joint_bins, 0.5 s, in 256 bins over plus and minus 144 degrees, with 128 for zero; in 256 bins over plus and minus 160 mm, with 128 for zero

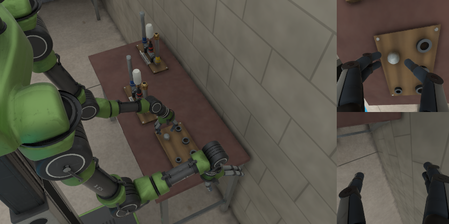R joints 1 8 92 0 -106 9, 582 -232 1008, 55 -11 -83, 82 -12 56, 126, tips 0 -75 146, 12 74 147, -12 74 147. L joints 2 8 60 18 -33 151, 529 231 810, -5 1 -100, 97 -25 -5, 50, tips 0 34 146, 12 -33 147, -12 -33 147. Torso joints 830. Base. Camera 154 -638 2129, 26 58 -78, 90 -43 -1

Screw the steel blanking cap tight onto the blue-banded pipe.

127 128 128 128 128 129 255 128 128 128 128 128 128 128 128 128 129 128 127 129 128 127 102 128 128 128 128 128 128 128 128 128 128 127 126 128
